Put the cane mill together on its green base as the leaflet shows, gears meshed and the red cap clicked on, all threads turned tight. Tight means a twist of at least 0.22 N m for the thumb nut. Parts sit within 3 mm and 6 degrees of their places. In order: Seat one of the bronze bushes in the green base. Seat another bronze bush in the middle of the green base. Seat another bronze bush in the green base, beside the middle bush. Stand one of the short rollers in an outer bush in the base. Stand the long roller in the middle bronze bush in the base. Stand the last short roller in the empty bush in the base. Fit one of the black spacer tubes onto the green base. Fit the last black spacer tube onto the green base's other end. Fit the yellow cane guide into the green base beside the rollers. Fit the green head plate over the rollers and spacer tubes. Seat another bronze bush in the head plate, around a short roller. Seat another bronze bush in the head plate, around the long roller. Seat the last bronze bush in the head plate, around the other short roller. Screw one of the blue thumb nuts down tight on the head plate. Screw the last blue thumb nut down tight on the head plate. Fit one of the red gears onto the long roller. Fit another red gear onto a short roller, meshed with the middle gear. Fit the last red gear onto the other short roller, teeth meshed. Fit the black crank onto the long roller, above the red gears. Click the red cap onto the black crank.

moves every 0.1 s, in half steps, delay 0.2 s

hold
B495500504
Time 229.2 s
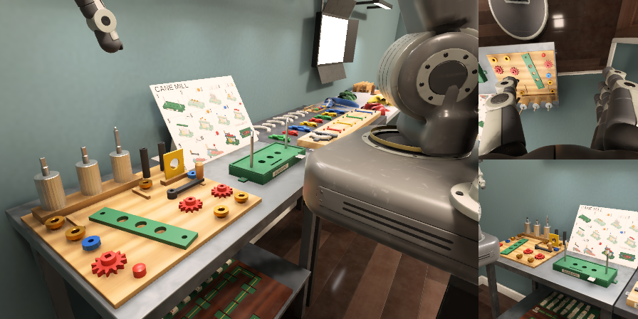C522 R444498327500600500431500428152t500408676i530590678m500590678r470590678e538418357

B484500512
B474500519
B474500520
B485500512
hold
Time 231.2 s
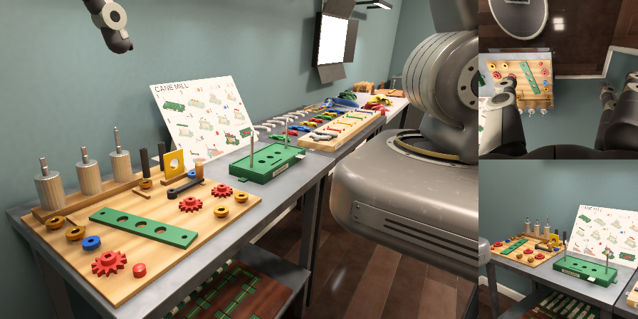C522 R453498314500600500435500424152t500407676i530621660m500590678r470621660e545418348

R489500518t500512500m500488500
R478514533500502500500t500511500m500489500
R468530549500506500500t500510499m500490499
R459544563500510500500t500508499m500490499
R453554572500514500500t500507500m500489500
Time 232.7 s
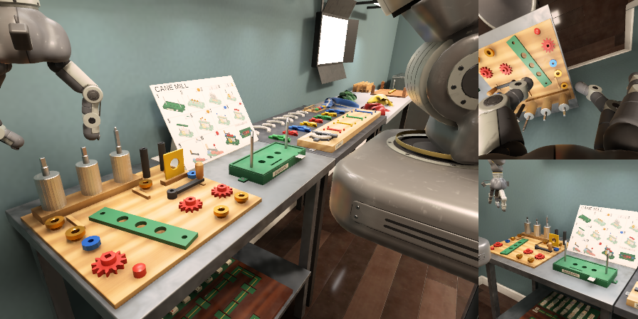C522 R424536358501600499414501450077t500440676i530624657m500541671r470624657e518433363

R478600533499518502500t500511493m500499498
R482602528499518502500t500512488
R486604519501516502500t500512484
R492602512501514502500t500509489
R496590505t500508498i500497503m500489496r500497503
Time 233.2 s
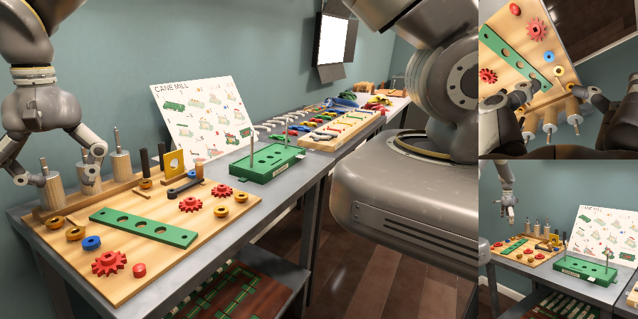C522 R418563368501600500406501465053t500458668i530624657m500534661r470624657e506446368

R499574502499504502500t500496504i500501500m500499500r500501500
R500550500t500499499
R501530498t500500497
R501512498
Rt500501498m500501500
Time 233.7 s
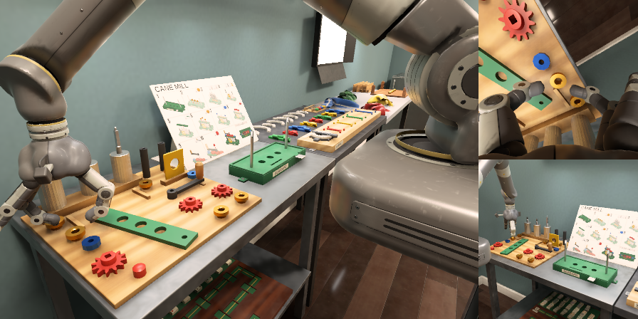C522 R417583370500600500404500471045t500463662i530625657m500531660r470625657e498457370

R500500500
R500500500t500500499
hold
R499506502
R499514502
R499524502
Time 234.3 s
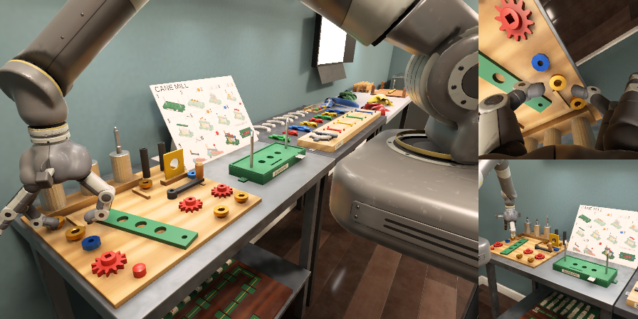C522 R417584369500600500404500470044t500465658i530625657m500533660r470625657e497458370

R499528502
R499526502
R502520501
hold
R500502500
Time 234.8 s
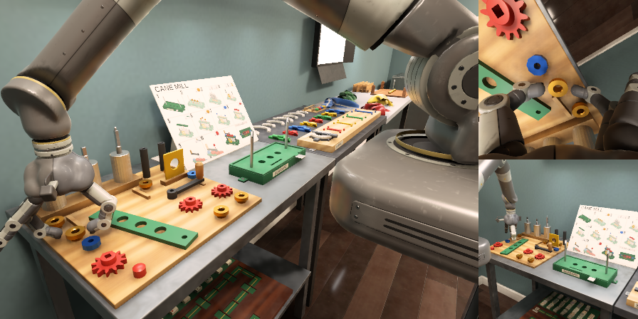C522 R417591370500600500404500470045t500465658i530625657m500533660r470625657e495461371

hold
R500500500
Rt500502500m500495500
Rt500503500
Rm500495500
Rt500506500m500495500
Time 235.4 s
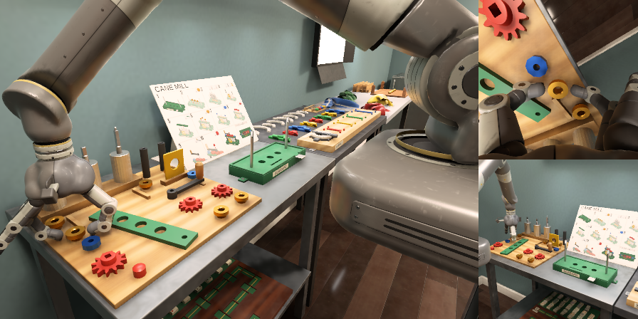C522 R417592370500600500404500470042t500465658i530625657m500531660r470625657e495462371

Rm500495500
Rt500505500m500495500
Rt500500499i500499501m500497499r500499501
Rt500504497i500496503m500492496r500496503
Rt500507496i500493506m500486493r500493506
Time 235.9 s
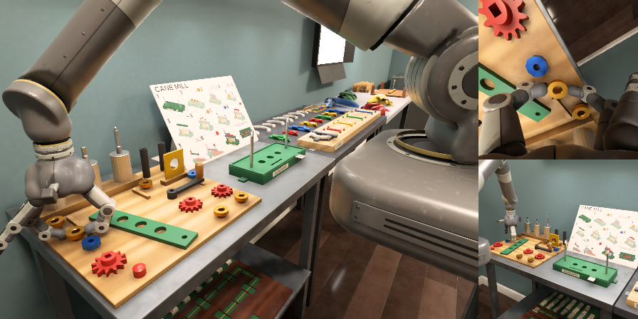C522 R417592370500600500404500470032t500470659i530625657m500526661r470625657e495462371

Rt500509496i500493506m500485493r500493506
R500498500t500510496i500492506m500484493r500492506
R500488500i500492506r500492506
R502476501i500492506r500492506
R507456506i500492505r500492505
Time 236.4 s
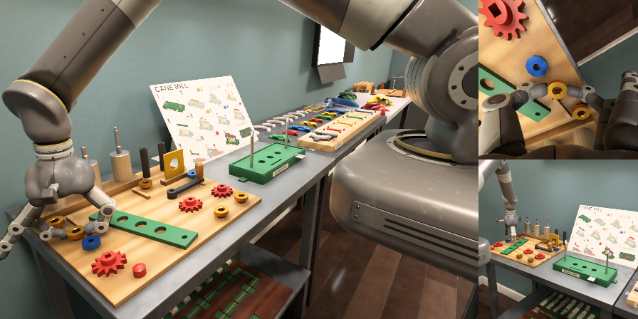C522 R417592370500600500404500470029t500471657i530615665m500523659r470615665e495462371

R516440517i500492505r500492505
R537436537500502500500i500493504r500493504
R559444558501506498500i500492504r500492504
R570454569501510498500
R573464572500510500500i500494503r500494503
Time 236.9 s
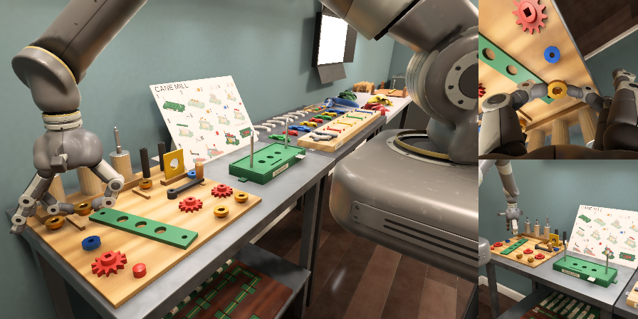C522 R423578376500600500404500472029t500471657i530604672m500523659r470604672e501453372

R575470573498512499500i500494503r500494503
R575474575499514498500
R576478575501514498500
R576478575501514498500
R576476575501514498500
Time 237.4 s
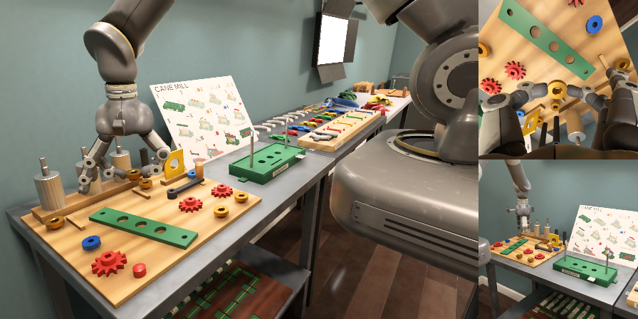C522 R443569396499600500401499483029t500471657i530595676m500523659r470595676e517439379

R576478575501516498500
R576478575501514498500
R575478575501514498500
R575478575500514500500
R575478575500514500500
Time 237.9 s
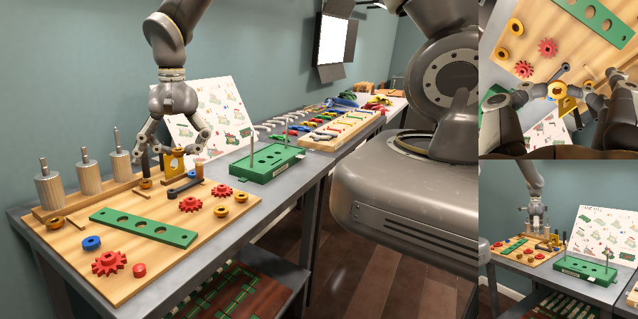C522 R464563417500600500400500496029t500471657i530595677m500523659r470595677e532431383

R576478575499514498500
R576476575499514498500
R576478575500514500500
R576478575500516500500
R575478575501514498500
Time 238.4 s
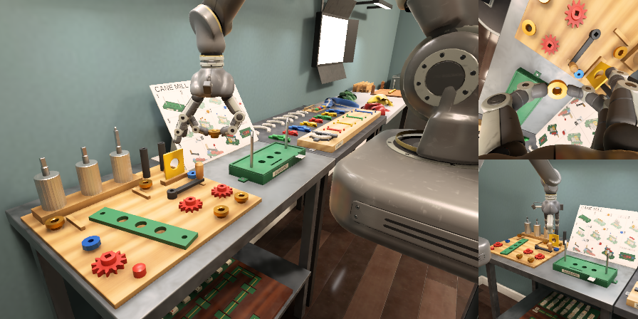C522 R485557438500600499400500510029t500471657i530595677m500523659r470595677e543427387

R575478575501514498500
R576478575501514498500
R576478575500514500500
R576484575500514500500
R575492575501514498500
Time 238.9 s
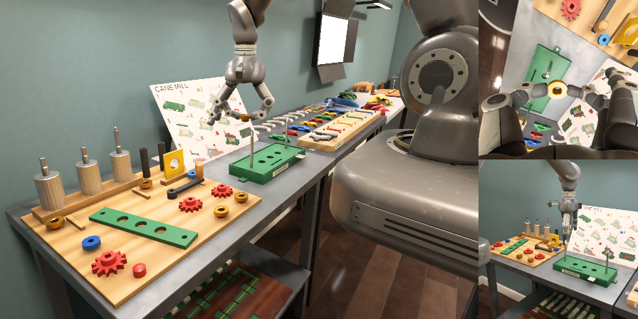C522 R507551459500600499403500524029t500471657i530595677m500523659r470595677e552426390

R575508575502516499500
R572528570502514501500
R564554561500512500500
R551574549500512500500
R534592534502510499500
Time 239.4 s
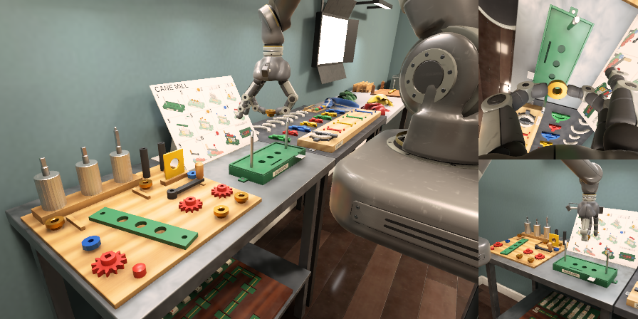C522 R527553479500600499407500537029t500471657i530595677m500523659r470595677e557430400

R523598521502508499500
R511590511
R503574505502502501500
R500550500
R499530498
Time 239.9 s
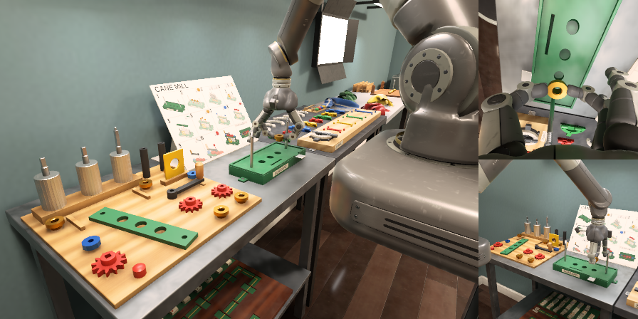C522 R535578486500600499410501543029t500471657i530595677m500523659r470595677e556443415

R499514498
R498508499
hold
R500502500
hold
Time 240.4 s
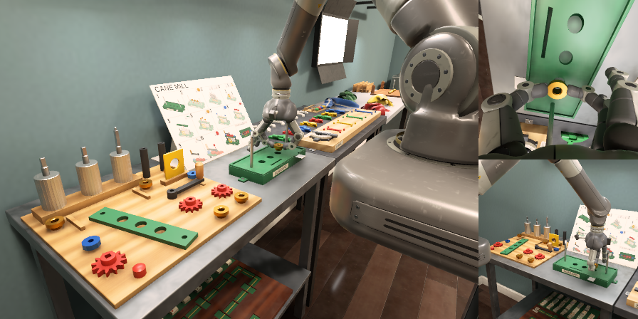C522 R535585486500600500410500544029t500471657i530595677m500523659r470595677e555447418

R501502498
hold
hold
hold
R498504501
R497510503502500501500
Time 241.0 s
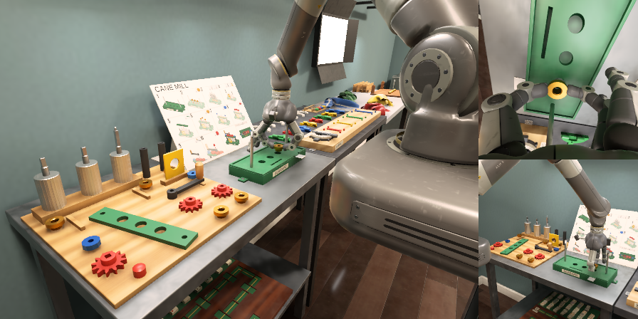C522 R535585486500600500410500544029t500471657i530595677m500523659r470595677e555447419

R498514501
R498514499
R500512500
R500510500
R500508500
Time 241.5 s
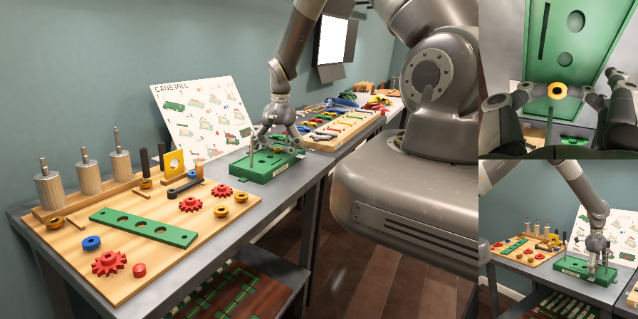C522 R534588486500600501410500544029t500471657i530595677m500523659r470595677e555448420

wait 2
Rt500504499m500492497
Rt500499500m500499500
Rt500499500m500501500
Rt500498500m500502500
Rt500497500m500503500
Rt500498500
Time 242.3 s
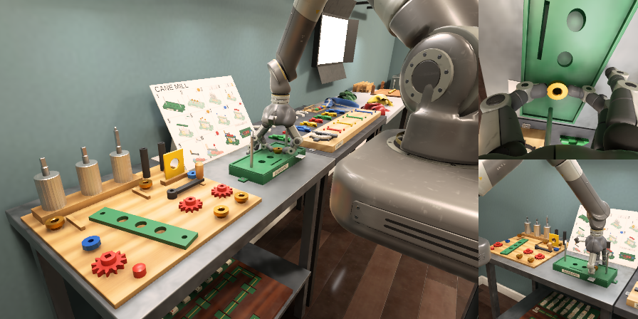C522 R534589487500600501410500544031t500470657i530595677m500525659r470595677e555449420

Rt500498500
Rm500502501
R500498500
R500488500
R500478500t500501500
R501476498t500501501i500514493m500502501r500514493
R501484498i500517491m500502500r500517491
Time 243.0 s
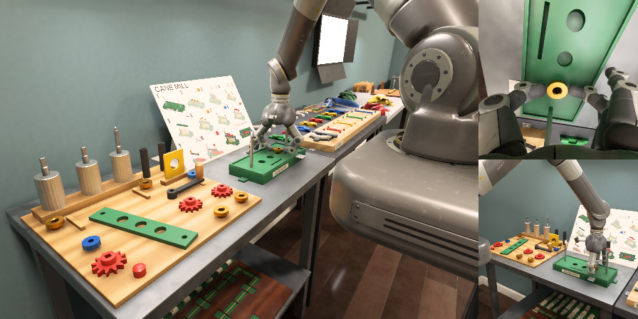C522 R534587487500600501410500544037t500467656i530595677m500528660r470595677e555448420

R500492500i500521487r500521487
Ri500517487r500517487
Ri500511491r500511491
Ri500508493r500508493
Rt500505500i500505496m500495500r500505496
